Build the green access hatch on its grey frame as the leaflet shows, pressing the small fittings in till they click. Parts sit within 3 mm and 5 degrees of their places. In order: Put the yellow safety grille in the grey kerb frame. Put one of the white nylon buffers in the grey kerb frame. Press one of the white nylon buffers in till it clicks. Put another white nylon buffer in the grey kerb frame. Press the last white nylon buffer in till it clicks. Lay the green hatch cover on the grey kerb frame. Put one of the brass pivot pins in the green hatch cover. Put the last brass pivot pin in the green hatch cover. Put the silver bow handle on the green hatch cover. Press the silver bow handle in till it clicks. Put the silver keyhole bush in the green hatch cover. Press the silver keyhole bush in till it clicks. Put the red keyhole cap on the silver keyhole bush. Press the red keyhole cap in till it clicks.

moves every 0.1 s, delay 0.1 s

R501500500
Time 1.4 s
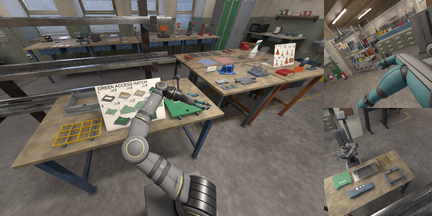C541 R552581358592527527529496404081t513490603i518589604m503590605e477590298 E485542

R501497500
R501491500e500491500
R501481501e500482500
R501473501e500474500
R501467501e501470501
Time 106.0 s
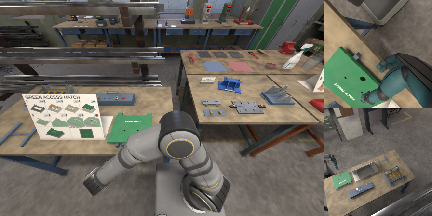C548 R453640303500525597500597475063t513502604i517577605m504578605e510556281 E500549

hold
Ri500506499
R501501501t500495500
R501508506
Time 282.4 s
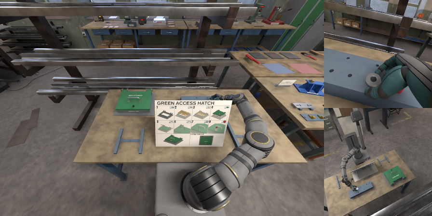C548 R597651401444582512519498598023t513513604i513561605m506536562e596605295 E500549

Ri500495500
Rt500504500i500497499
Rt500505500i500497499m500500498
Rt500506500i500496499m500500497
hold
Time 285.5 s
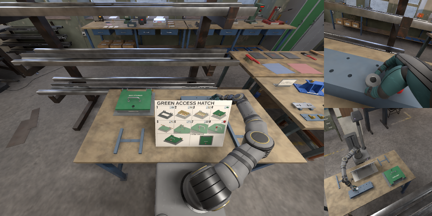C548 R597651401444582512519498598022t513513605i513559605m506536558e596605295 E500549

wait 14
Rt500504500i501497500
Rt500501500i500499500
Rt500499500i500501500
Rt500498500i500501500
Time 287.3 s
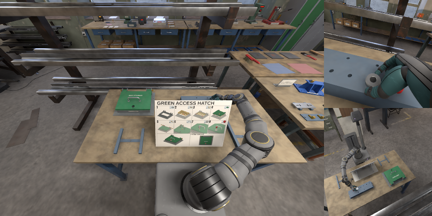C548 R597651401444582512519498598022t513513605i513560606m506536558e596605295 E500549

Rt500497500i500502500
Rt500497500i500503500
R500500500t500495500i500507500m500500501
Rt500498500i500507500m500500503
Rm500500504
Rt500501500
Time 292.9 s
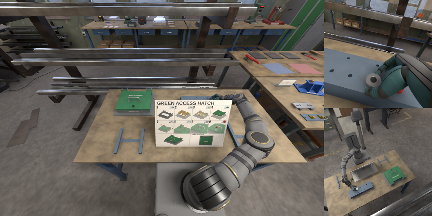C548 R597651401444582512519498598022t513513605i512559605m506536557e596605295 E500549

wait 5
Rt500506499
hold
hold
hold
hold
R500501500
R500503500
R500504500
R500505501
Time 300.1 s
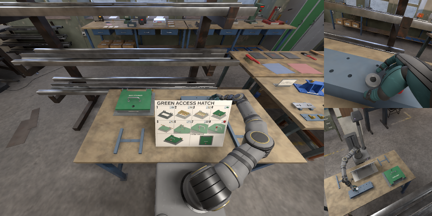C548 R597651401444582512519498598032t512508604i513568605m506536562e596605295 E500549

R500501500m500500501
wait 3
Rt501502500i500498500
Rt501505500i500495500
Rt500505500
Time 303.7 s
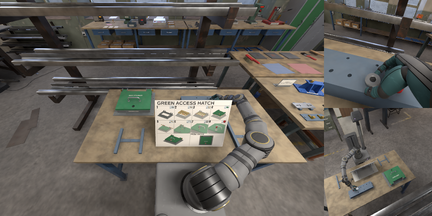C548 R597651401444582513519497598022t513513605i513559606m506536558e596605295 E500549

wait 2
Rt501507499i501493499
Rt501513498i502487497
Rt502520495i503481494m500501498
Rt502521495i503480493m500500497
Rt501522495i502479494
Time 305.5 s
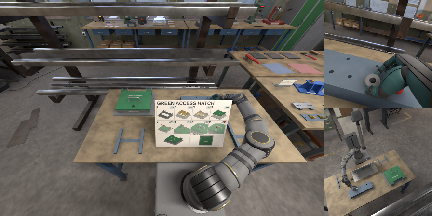C548 R597650401444582512519498598018t513517604i513557605m506538553e596604295 E500549

R500500500t500510498i502487496
Rt500510498i502486496
Rt500513497i503484495
Rt500515496i502483494
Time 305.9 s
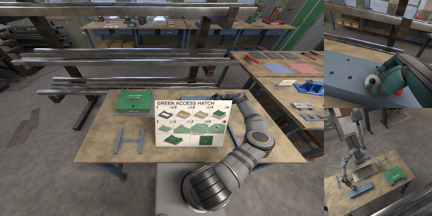C548 R597649401444582512519498598013t514520604i513555605m506538552e596604295 E500549

hold
hold
R500502499
R500503499
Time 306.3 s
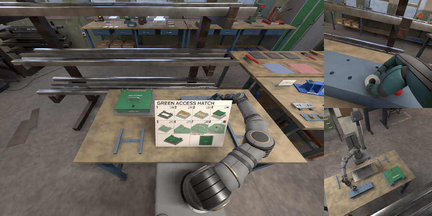C548 R597649401444582512519498598013t514520604i513554605m506538552e596604295 E500549

R500505499
hold
R499505499
R499505499
hold
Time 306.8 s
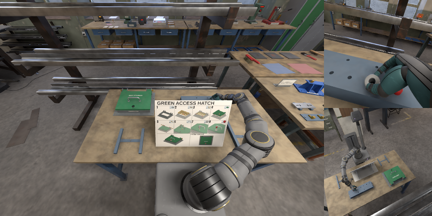C548 R597650401444582513519498598013t515521604i513555605m506538552e596604295 E500549

hold
Rt499507499i501491498
Rt500499500i500499500
Ri500501500
Rt499497500i500501500
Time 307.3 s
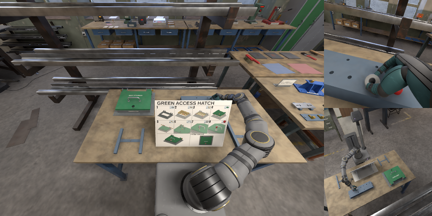C548 R597650401444582512519498598013t515521604i512556605m506538552e596604295 E500549

R499504500t499496500i500501499
Rt498495501i500501500
Rt497487501i500509500m500499504
Rt496484501i501512500m500499505
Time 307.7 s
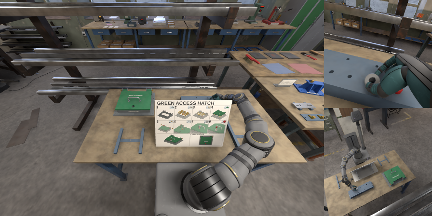C548 R597650401444582512519498598014t517521603i512559605m506538552e596604295 E500549

Rt495482501i501509500
Rt494487500i500504500m499500505
Rt498499500m499500505
Rt500505500
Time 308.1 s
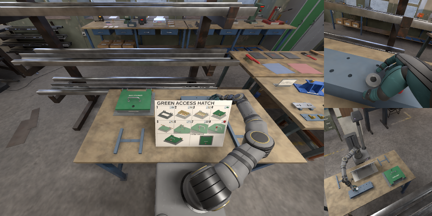C548 R597651401444582512519498598036t512504604i513569605m506537558e596604295 E500549

Rt501507500m500500503
Rt501505500
hold
hold
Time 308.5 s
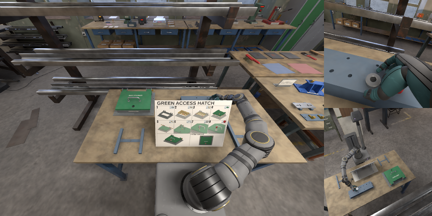C548 R597651401444582512519498598031t512509604i512569605m505536562e596604295 E500549

hold
hold
hold
R500501500
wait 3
R499499500
R499499500499500500500
R499499501498499500500i500499500
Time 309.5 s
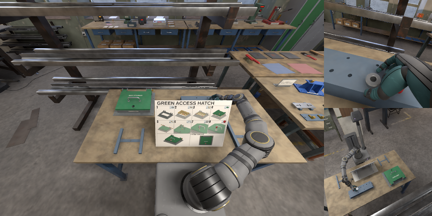C548 R597651401444582512519498598030t512510604i512569605m505536562e596605295 E500549

R499498501
hold
hold
hold
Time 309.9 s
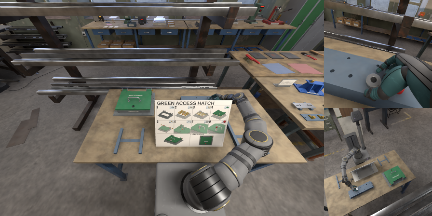C548 R597651401444582510518500598030t512510604i512568605m505536562e596604296 E500549

R500500500
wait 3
Rt500503500i500497500
Rt500505500i500495500
Ri500495500
Rt500504500i500495500
Rt500504500i500495500
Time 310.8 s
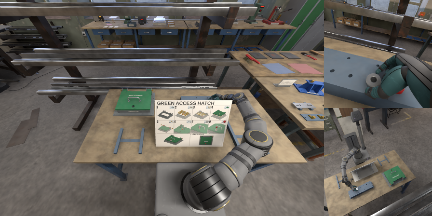C548 R597651401444582510518500598024t512514604i513564605m505536562e596604296 E500549

Rt500504500i500494500
Rt500504500i500494500
Rt500504500i500499500
Rt500503499i500496499
Ri501495499m500500498
Rt501504499i501493499m500500497
hold
Rt500505500i500495499m500500497
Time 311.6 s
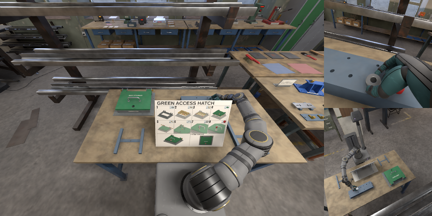C548 R597651401444582510518500598018t513517604i513559606m505536560e596604296 E500549

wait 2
R500500500
R500502500
R500503500
R500504500
R499505500
R499506500
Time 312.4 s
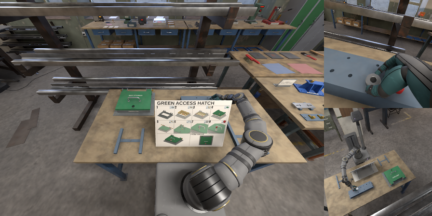C548 R597651401444582511518499598018t513517605i512559605m505536558e596604297 E500549

hold
hold
R499504501
R499503501
R499502501
R499501500
R499500500
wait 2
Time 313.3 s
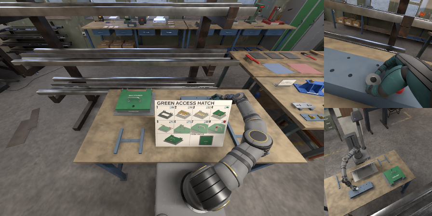C548 R597651401444582510518500598018t513518605i512559605m505536558e596604296 E500549

Rt499506499i501492499
Rt499512497i502487497m500500499
Rt500519495i503480494m500500498
Rt500519495i503480494m500500497
Rt501519495i503479494
Rm500500498
Rm500501498
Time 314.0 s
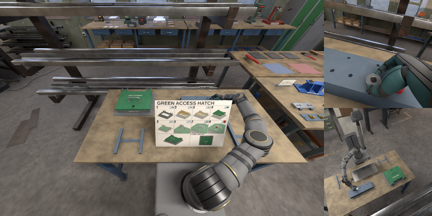C548 R597651401444582510518500598016t513519604i513558606m505536555e596604296 E500549

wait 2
R500499500
R500498500
R500497500
R499496500
R499495500
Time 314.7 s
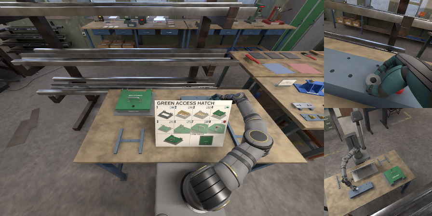C548 R597650401444582510518500598017t513519604i513558606m505537553e596604296 E500549

hold
hold
R500500500
hold
hold
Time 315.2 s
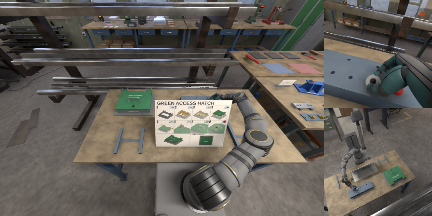C548 R597649401444582510518500598012t513522604i513555605m505537553e595603296 E500549

hold
Rt501508498i501491497
Rt500501500i500500501
Rt500499500i500501500
Rt500498500i500501500
Rt499497500i500501499
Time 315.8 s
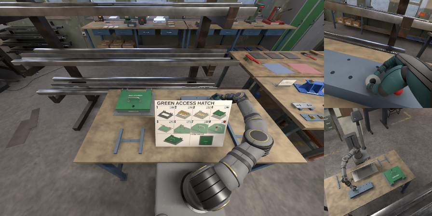C548 R597649401444582510518500598013t514522604i513558606m505537553e595603296 E500549

Rt499496500i500502500
Rt499489500i500509499m500499503
Rt499486500i500511500m500499506
Rt500490500i500508500m500499506
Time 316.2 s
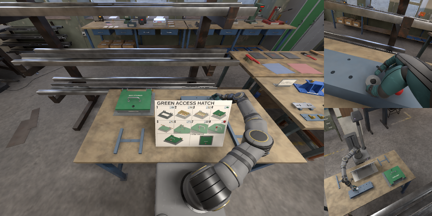C548 R597650401444582510518500598021t513516604i513562605m505537555e595603296 E500549

Rt500497500m500500505
Rm500500504
hold
R500499500500499499500
R499499500500496496500
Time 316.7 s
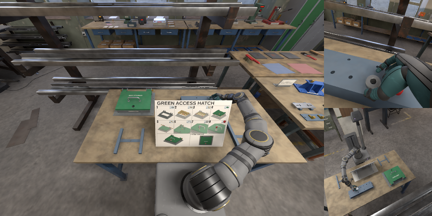C548 R597649401444582510518500598030t513510604i513568606m505536562e595603296 E500549

R499498501500493491500
R498497501500489487500
R498497501500487484500
R497497501500486483500
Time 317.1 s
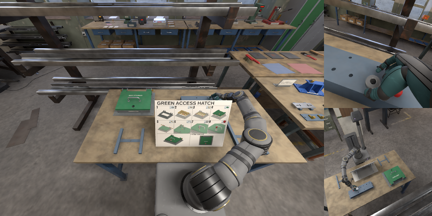C548 R597649401450587507511498599030t513510604i513568606m505536562e594603298 E500549

R497497500500486483500
R498497501500486482500
R498497500500487484500
R498498500500489486500e496496505
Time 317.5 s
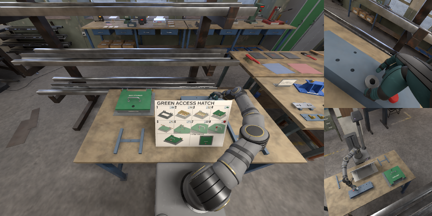C548 R596649401468595500495498600030t513510604i513568606m505536562e592600300 E500549

R498498500500492490500
R499499500500495494500
hold
hold
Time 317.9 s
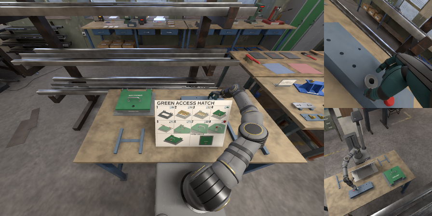C548 R596648401480598498484499599030t513510604i513568606m505536562e591599302 E500549

hold
R500501500
R500502500
R500504501
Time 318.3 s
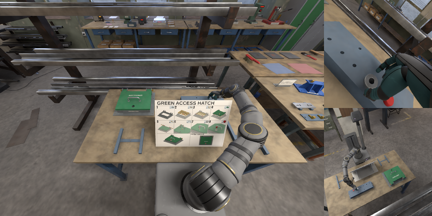C548 R596648401481598497483499599030t513510604i513568606m505536562e591599302 E500549

R500505501
R499506501
R499505500
hold
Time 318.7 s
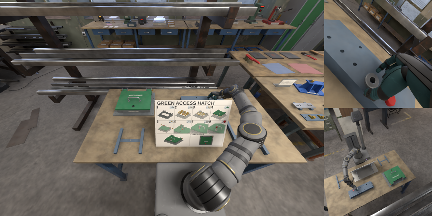C548 R596650401481598497483499599030t513510604i513568606m505536562e591599302 E500549

hold
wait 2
Rt500506501i500495500
hold
Rt500505500
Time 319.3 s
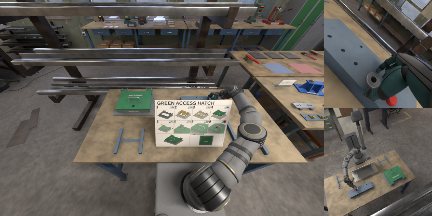C548 R596651401481598497483499599028t513511604i513568606m505536562e591600302 E500549

Rt500505500i500495500
Rt500504500i500495500
Rt500504500i500495500
Rt500500499i500499500
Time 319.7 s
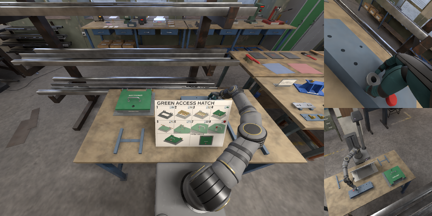C548 R596651401481598497483499599019t513517605i513561606m505536562e591600302 E500549

Rt500504499i500495499m500500499
Rm500500498
Rt500505499m500500497
hold
Rm500500498
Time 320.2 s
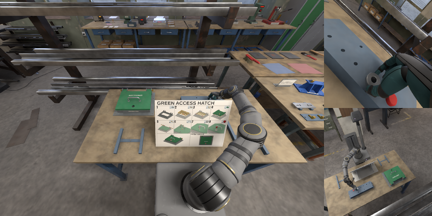C548 R596651401481598497483499599018t513518604i513560605m505536560e591600302 E500549

Rm500500498
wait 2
R500500500
R500501500
R500502500
R500503500
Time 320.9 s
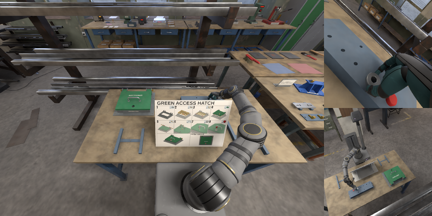C548 R596651401481598497483499599018t513518604i513560605m505536558e591600302 E500549

R500503500
R500504500
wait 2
R500503501
R500502501
R500501500
hold
R500500500
hold
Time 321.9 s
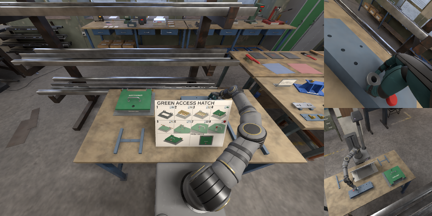C548 R596651401481598497483499599018t513518604i513560605m505536558e591600302 E500549

hold
Rt500508499i501491498
Rt501514498i502486497m500501499
Rt501517497i502483496m500500498
Rm500500497
hold
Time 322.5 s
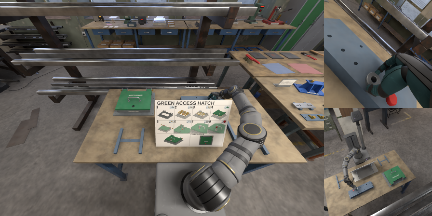C548 R596651401481598497483499599017t513519604i513559605m505537556e591600302 E500549

Rm500500498
Rt500516496m500501498
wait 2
R500500500
R500498500
R500497500
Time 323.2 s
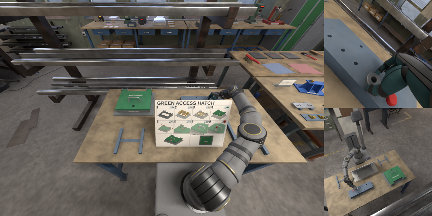C548 R596651401481598497483499599017t513519605i513559605m505537553e591600302 E500549

R500496501
R500495501
hold
R500497500
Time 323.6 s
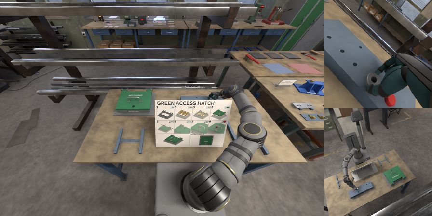C548 R596650401481598497483499599017t512519604i513559605m505537553e591599302 E500549

hold
hold
hold
R500498500
R500496500
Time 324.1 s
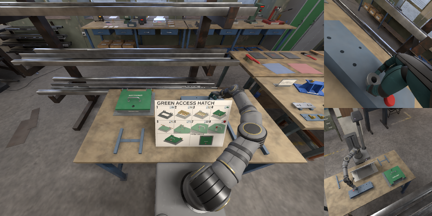C548 R596649401481598497483499599017t512519604i513559605m505537553e591599302 E500549

R500493500
R500489500
R500482500
R499473500500501500500
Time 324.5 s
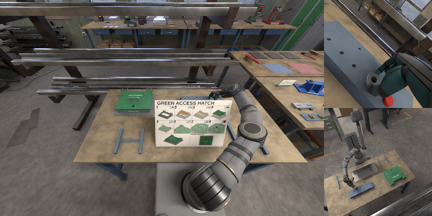C548 R596647401481598497483499599017t512519604i513559605m505537553e590598302 E500549

R491463499500502500500
R481456498500503500500
R469457497500504500500e498470487
R459461496500505500500
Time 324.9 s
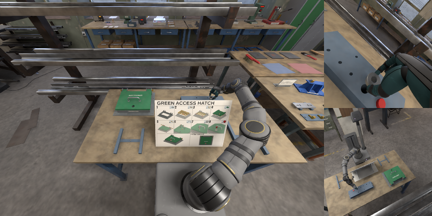C548 R594637401481598498485499599017t512519604i513559605m505537553e589592301 E500549

R452468495500505500500
R447474494500506500500
R445479494500506500500
R443482494500506500500
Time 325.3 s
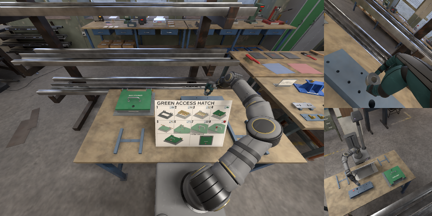C548 R579625400482598499491499600017t512519604i513559605m505537553e587581296 E500549

R442485494500506501500t502516496i502483495
R442487494500506501500e478473495
R442489494500506501500e476475497
R442491494501506500500e474477499
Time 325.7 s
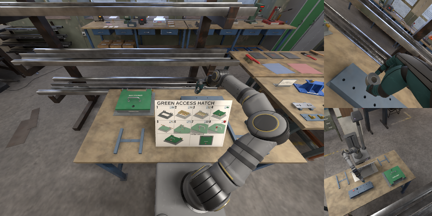C548 R560620398481598500498499600017t512519605i512559605m505537553e581570294 E500549

R441492494500505500500e470477500
R441494494500505500500e468479502
R441495495500506500500e466482503
R441496495500506500500e466485504
